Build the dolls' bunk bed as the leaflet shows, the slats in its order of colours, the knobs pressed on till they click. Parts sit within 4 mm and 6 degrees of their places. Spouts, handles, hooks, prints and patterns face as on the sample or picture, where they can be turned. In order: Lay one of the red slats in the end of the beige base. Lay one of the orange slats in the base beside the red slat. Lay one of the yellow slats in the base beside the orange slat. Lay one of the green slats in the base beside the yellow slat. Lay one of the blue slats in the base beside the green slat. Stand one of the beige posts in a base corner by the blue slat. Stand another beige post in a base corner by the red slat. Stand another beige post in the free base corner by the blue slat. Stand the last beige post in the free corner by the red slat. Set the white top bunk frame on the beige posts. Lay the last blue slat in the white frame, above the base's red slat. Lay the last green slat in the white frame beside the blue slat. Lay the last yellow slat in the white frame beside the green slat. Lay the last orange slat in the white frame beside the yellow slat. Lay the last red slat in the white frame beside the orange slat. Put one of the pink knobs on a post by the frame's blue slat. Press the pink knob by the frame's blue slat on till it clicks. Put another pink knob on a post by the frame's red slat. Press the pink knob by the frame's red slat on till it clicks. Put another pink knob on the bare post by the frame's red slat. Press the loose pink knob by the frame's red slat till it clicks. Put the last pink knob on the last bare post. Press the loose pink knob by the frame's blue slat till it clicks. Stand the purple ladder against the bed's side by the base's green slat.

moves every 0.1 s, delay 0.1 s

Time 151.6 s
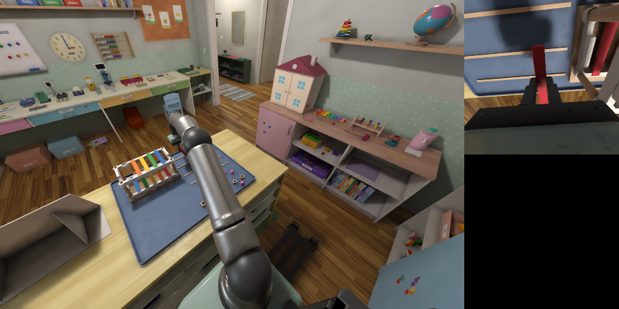C542 R425652439491599511425500434018e474575355

R481458480
R474467472
R468477466500501500500
R465485463
R464492461
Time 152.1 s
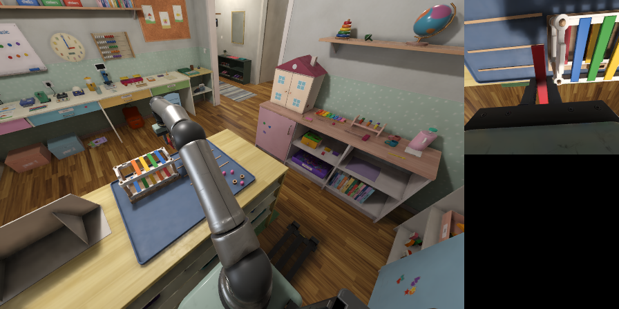C542 R413631426491599511424500434018e470564346

R464496461
R463499461
R463502462
R465503463500501500500
R467504464e486499487
